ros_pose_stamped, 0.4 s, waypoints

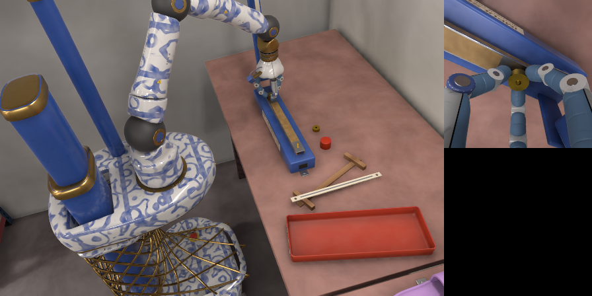R 498 175 864, 0 0 -100, 9 100 0, 19, tips 0 -17 147, 16 9 147, -15 9 147. Camera 130 -788 1662, 11 70 -71, 94 -30 -15
pose: {position: {x: 0.4980, y: 0.1750, z: 0.8637}, orientation: {x: -0.043, y: -0.999, z: -0.001, w: 0.002}}
gripper: {position: 0.0194}
thumb: {thumb_x: 0.0000, thumb_y: -0.0174, thumb_z: 0.1472}
index: {index_x: 0.0158, index_y: 0.0092, index_z: 0.1470}
middle: {middle_x: -0.0149, middle_y: 0.0089, middle_z: 0.1466}

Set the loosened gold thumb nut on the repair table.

pose: {position: {x: 0.4981, y: 0.1751, z: 0.8680}, orientation: {x: 0.055, y: -0.999, z: -0.001, w: 0.002}}
gripper: {position: 0.0049}
thumb: {thumb_x: 0.0000, thumb_y: -0.0095, thumb_z: 0.1441}
index: {index_x: 0.0073, index_y: 0.0041, index_z: 0.1431}
middle: {middle_x: -0.0074, middle_y: 0.0045, middle_z: 0.1431}
